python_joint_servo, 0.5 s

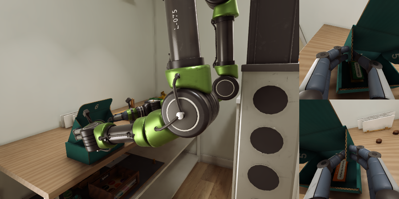R joints -7 -12 88 95 -45 3, 559 -70 139, 94 21 -27, 17 -97 -14, 0, tips 0 -8 145, 12 7 145, -12 7 146. L joints 1 -15 90 95 -48 2, 549 130 137, 96 -12 -27, -8 -99 15, 0, tips 0 8 143, 12 -7 144, -12 -8 145. Torso joints 701. Base. Camera -124 592 407, 55 -82 -18, -83 -55 -3
right.servo_j([-0.129, -0.206, 1.533, 1.655, -0.777, 0.059])
right.gripper.move(0.000)
right.move_thumb(0.000, -0.008, 0.145)
right.move_index(0.012, 0.007, 0.145)
right.move_middle(-0.012, 0.007, 0.146)
left.servo_j([0.017, -0.259, 1.569, 1.663, -0.829, 0.034])
left.gripper.move(0.000)
left.move_thumb(0.000, 0.008, 0.143)
left.move_index(0.012, -0.007, 0.144)
left.move_middle(-0.012, -0.008, 0.145)
torso.move(0.701)
base.move(0.000, 0.000, 0.000)

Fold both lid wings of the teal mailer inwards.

right.servo_j([-0.053, -0.165, 1.332, 1.781, -0.970, -0.276])
right.move_thumb(0.000, 0.007, 0.138)
right.move_index(0.012, -0.001, 0.143)
right.move_middle(-0.012, -0.003, 0.142)
left.servo_j([0.102, -0.215, 1.372, 1.755, -1.028, -0.276])
left.move_thumb(0.000, 0.001, 0.140)
left.move_index(0.012, -0.003, 0.143)
left.move_middle(-0.012, -0.001, 0.142)
